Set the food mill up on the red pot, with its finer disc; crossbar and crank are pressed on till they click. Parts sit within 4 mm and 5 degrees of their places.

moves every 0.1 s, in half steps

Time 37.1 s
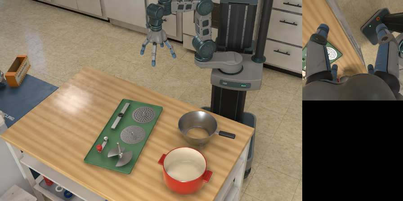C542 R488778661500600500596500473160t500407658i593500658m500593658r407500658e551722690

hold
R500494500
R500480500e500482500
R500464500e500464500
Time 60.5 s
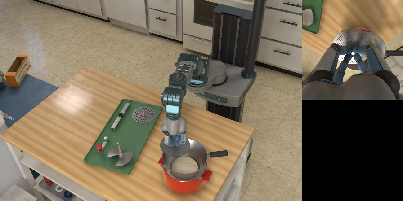C542 R505787502500600501578500437006t500489656i513500657m500514657r488500657e525735570

R551528446
R530530469
R513528484
R506520494i479500487m499479487
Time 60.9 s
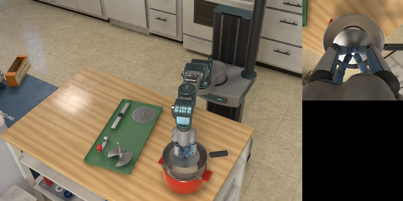C542 R513793494500600501578500437006t500489656i513500657m500514657r488500657e530741563

R501508498
hold
hold
hold
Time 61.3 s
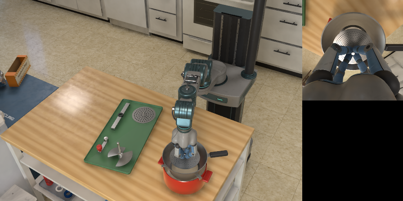C542 R513795494500600500578500437006t500489656i513500657m500514657r488500657e530741563

hold
R499516502
R499536502e501492507
R499550502e506488506
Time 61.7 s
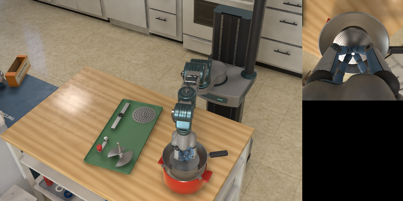C542 R513800494500600500578500437006t500489656i513500657m500514657r488500657e530740563

R502554501e503492506
R502544501m499479487r517500490e498500504
R497534501
R500526500
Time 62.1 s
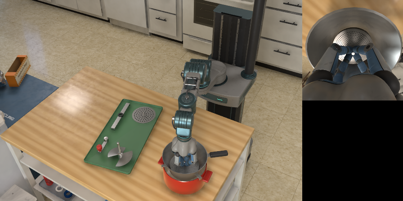C542 R513809494500600500578500437006t500489656i513500657m500514657r488500657e530740564

R502524501
R500520500
R500514500
R500506500
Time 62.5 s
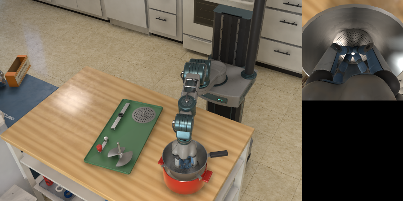C542 R513813494500600500578500437006t500489656i513500657m500514657r488500657e529741564

hold
R500500500
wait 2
Rt500505497i489500494m499489494r509500495
R500498500t500501500i501500500m500501500r501500500
Rt500498500i502500500m500502500r498500500
Rt500496500i504500500m500504500r496500500
